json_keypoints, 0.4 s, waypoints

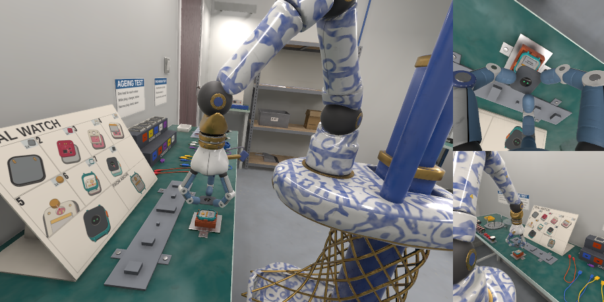R 400 250 870, 1 -1 -100, -12 99 -1, 38, tips 0 -27 133, 23 13 133, -23 13 133. Camera 298 702 1170, 14 -93 -33, -98 -18 9
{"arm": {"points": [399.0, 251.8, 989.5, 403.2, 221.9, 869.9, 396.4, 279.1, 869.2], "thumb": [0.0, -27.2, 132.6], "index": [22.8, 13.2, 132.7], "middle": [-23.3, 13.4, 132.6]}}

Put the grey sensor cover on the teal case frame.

{"arm": {"points": [397.1, 251.4, 963.5, 400.3, 228.8, 843.8, 395.4, 271.4, 843.3], "thumb": [0.0, -23.3, 130.5], "index": [17.7, 9.9, 129.5], "middle": [-18.2, 10.0, 129.5]}}
